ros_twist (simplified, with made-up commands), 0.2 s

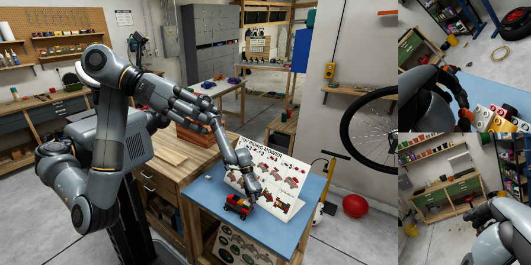R 537 13 1528, 33 75 -57, 91 -41 -1, 96, tips 17 -13 122, 29 106 123, 6 107 125, -18 107 121. L 497 380 916, 7 -3 -100, -87 48 -8, 3, tips 16 -31 107, 25 -57 109, 6 -45 64, -13 -42 57. Base. Camera 832 -306 1687, -61 65 -46, 75 66 -7

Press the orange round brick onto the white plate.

right_twist: {linear: {x: 0.000, y: 0.000, z: 0.000}, angular: {x: 0.00, y: 0.00, z: 0.00}}
right_gripper: {position: 0.096}
right_thumb: {thumb_x: 0.000, thumb_y: 0.000, thumb_z: 0.000}
right_index: {index_x: 0.000, index_y: 0.000, index_z: 0.000}
right_middle: {middle_x: 0.000, middle_y: 0.000, middle_z: 0.000}
right_ring: {ring_x: 0.000, ring_y: 0.000, ring_z: 0.000}
left_twist: {linear: {x: 0.000, y: 0.001, z: 0.003}, angular: {x: 0.00, y: 0.00, z: 0.00}}
left_gripper: {position: 0.000}
left_thumb: {thumb_x: 0.000, thumb_y: 0.000, thumb_z: 0.000}
left_index: {index_x: 0.000, index_y: 0.000, index_z: 0.000}
left_middle: {middle_x: 0.000, middle_y: 0.000, middle_z: 0.000}
left_ring: {ring_x: 0.000, ring_y: 0.000, ring_z: 0.000}
cmd_vel: {linear: {x: 0.000, y: 0.000}, angular: {z: 0.00}}
